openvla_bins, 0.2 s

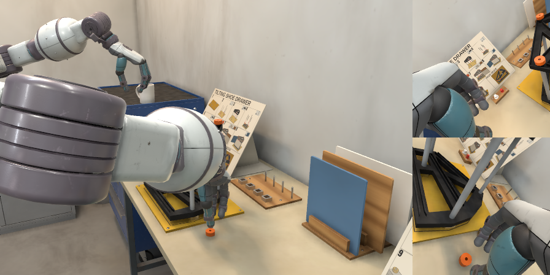R 20 206 958, 2 96 29, 35 -28 89, 33, tips 21 32 153, 34 85 155, 9 85 155. L -271 -187 1351, 0 95 31, -99 5 -14, 29, tips 21 -34 153, 34 -83 155, 9 -83 154. Base. Camera 547, -1 -95 -30

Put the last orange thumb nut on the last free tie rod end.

124 136 134 128 126 128 70 128 128 128 128 128 128 128 128 128 128 128 128 128 128 128 61 128 128 128 128 128 128 128 128 128 128 128 128
